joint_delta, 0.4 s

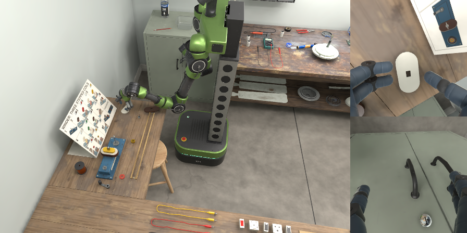R joints 53 -16 109 -38 -94 -52, 216 -531 598, 17 -37 -91, 98 12 13, 126, tips 0 -75 146, 12 74 147, -12 74 147. L joints 22 12 119 33 -92 137, 555 339 833, 20 4 -98, 83 -53 15, 45, tips 0 31 130, 12 -31 130, -12 -30 131. Torso joints 458. Base. Camera -21 1511 2175, 12 -64 -76, -99 -17 -1

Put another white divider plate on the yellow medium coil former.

Ri500500500m500500500 L450522480405469665499t500500500i500501500m500500500 B500500500
